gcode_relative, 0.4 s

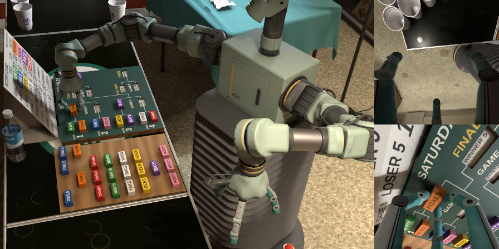R 419 -605 738, -1 4 -100, -91 40 3, 26, tips 0 -24 147, 14 13 144, -16 12 145. L 496 364 1044, 0 0 -100, 0 -100 0, 142, tips 0 82 147, 71 -41 147, -71 -41 147. Base. Camera 1122 836 1928, -52 -57 -63, -76 65 5

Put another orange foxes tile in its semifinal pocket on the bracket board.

T1 G91 G1 X-0.9 Y2.0 Z-2.4 A-1.9 B-1.6 C0.1 S35.5
T1 M100 (thumb) 0.0 -8.0 -0.5
T1 M100 (index) 5.7 4.8 0.1
T1 M100 (middle) -5.7 4.0 0.2
